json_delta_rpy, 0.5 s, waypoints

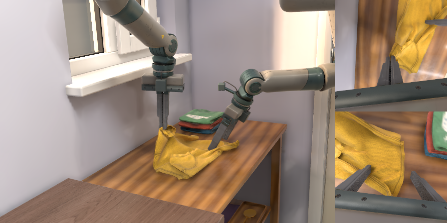R 394 -181 799, 47 -1 -88, 0 -100 2, 116. L 504 22 912, 7 0 -100, -94 -34 -7, 2. Base. Camera -99 1024 1285, 48 -83 -27, -87 -49 -5

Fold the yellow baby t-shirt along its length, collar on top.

{"right": {"position": {"x": -0.5, "y": -1.2, "z": -1.6}, "rotation": {"roll": -0.5, "pitch": 0.1, "yaw": 0.0}}, "left": {"position": {"x": 5.3, "y": -0.6, "z": 2.9}, "rotation": {"roll": -0.1, "pitch": -1.2, "yaw": 0.6}, "grip": 0.01}, "base": {"forward": 0.1, "left": -0.1, "turn_left": 0.0}}
